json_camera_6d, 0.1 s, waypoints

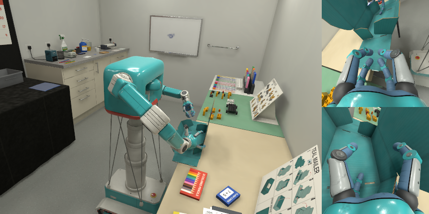R 214 197 1219, 57 0 82, 67 58 -46, 101, tips 0 -57 123, 56 0 123, 0 57 123, -54 0 123. L 222 59 1529, 11 71 -69, -92 -19 -34, 20, tips 0 17 123, 16 0 123, 0 -16 123, -16 0 123. Base. Camera 1511, 5 -91 -41
{"right": {"position": [0.214, 0.197, 1.219], "rotation": [0.479, -0.813, -0.331, 0.670, 0.582, -0.460], "gripper": 0.101, "thumb": [0.000, -0.057, 0.123], "index": [0.056, 0.000, 0.123], "middle": [0.000, 0.057, 0.123], "ring": [-0.054, 0.000, 0.123]}, "left": {"position": [0.222, 0.059, 1.529], "rotation": [0.378, -0.676, -0.633, -0.919, -0.192, -0.344], "gripper": 0.020, "thumb": [0.000, 0.017, 0.123], "index": [0.016, 0.000, 0.123], "middle": [0.000, -0.016, 0.123], "ring": [-0.016, 0.000, 0.123]}, "base": [0.000, 0.000, 0.000]}

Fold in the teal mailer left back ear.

{"right": {"position": [0.212, 0.211, 1.225], "rotation": [0.466, -0.820, -0.331, 0.674, 0.572, -0.468], "gripper": 0.085, "thumb": [0.000, -0.057, 0.123], "index": [0.057, 0.000, 0.123], "middle": [0.000, 0.052, 0.124], "ring": [-0.095, 0.000, 0.106]}, "left": {"position": [0.222, 0.060, 1.529], "rotation": [0.376, -0.675, -0.635, -0.920, -0.191, -0.342], "gripper": 0.021, "thumb": [0.000, 0.016, 0.123], "index": [0.016, 0.000, 0.123], "middle": [0.000, -0.017, 0.124], "ring": [-0.017, 0.000, 0.124]}, "base": [0.000, 0.000, 0.000]}
